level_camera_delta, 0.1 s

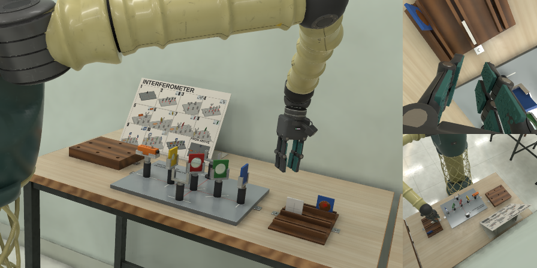R 298 443 1294, -1 100 0, -96 -1 -29, 30. Base. Camera 590, 2 28 96, 100 -9 0

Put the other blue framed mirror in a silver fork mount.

R551512496501463499500 B500500500
